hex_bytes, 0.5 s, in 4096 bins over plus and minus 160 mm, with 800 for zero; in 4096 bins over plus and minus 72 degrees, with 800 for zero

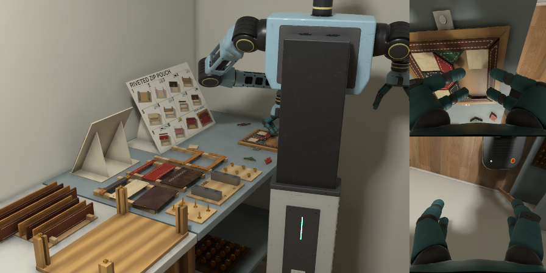R 696 544 1753, 0 100 0, -96 0 27, 112, tips 19 -66 131, 19 66 131, -19 66 131, -19 -66 131. L 300 713 1887, -6 100 -8, 82 0 -57, 34, tips 19 25 110, 19 -25 110, -19 -22 109, -19 22 110. Base. Camera 739, 0 35 94, 100 0 0

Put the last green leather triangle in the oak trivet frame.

80080080080080080000080080080080080080080080080080080080039579F8708A2727BA3B1D800800800800800800800800800800800800800800800
